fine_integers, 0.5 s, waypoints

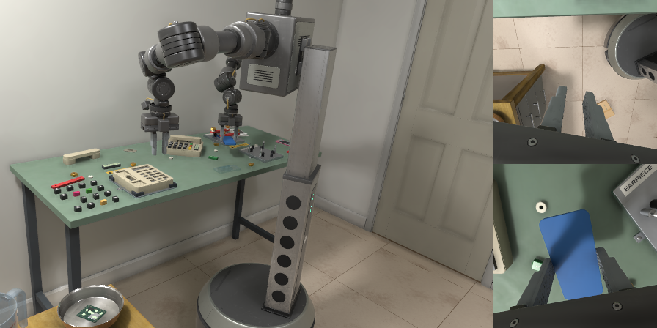R 310 -242 91, 0 0 -100, -83 -56 0, 55. L 280 470 237, -1 0 -100, -65 -76 1, 23. Base. Camera -369 1586 692, 28 -89 -35, -94 -33 10
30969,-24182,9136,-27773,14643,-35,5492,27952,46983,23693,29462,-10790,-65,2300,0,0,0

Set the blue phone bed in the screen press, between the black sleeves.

17203,-35797,7778,-30541,7276,5,4708,27941,47017,23681,29467,-10792,-65,2300,2,0,1
